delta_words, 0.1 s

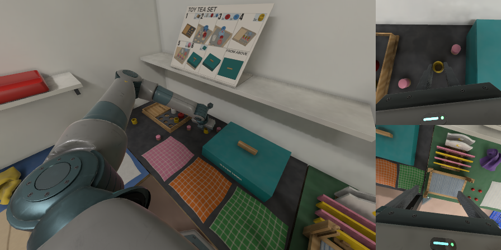R 473 237 -3, 0 100 0, 79 0 -62, 128. L 125 593 609, 26 87 42, 85 0 -52, 35. Base. Head 38 42. Camera 1384, 0 67 74, 100 0 0

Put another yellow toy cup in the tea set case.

R right 0 tipaway 0 L up 25 tipaway 0 close 4 B500500500 E499500
